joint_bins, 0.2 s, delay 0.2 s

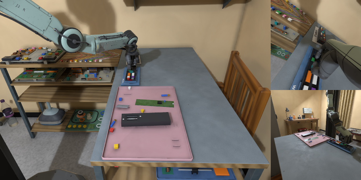R joints -31 38 46 27 -58 -46, 628 440 843, -4 0 -100, 37 93 -1, 5, tips 22 39 129, 24 74 131, 8 53 89, -13 48 79. Torso joints 725. Camera 433 -659 1359, 17 84 -52, 98 -22 -3

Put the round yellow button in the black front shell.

138 107 165 119 118 145 12 128 128 128 128 128 128 128 128 128 128 128 128 128
